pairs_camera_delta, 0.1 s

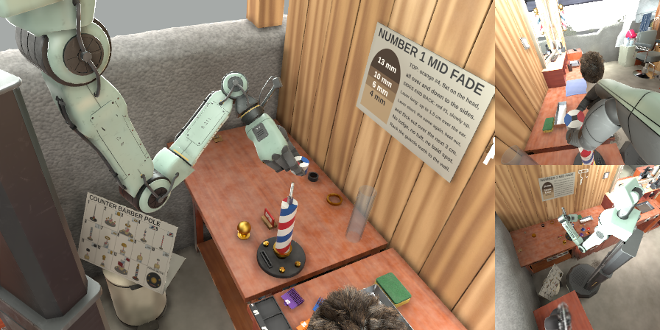R 135 -3 1077, 63 56 54, 7 65 -76, 25, tips 19 26 148, 19 86 150, 8 54 76, -13 52 68. Base. Camera 1836, 5 -77 -64

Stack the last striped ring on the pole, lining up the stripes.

position x=-12 y=+18 z=+8 rotation rx=-0.6 ry=+3.0 rz=+2.4 grip=-15 thumb thumb_x=+1 thumb_y=+11 thumb_z=-2 index index_x=+1 index_y=-10 index_z=-2 middle middle_x=+0 middle_y=+0 middle_z=+0 ring ring_x=+0 ring_y=+0 ring_z=+0 | base forward=+0 left=+0 turn_left=+0.0
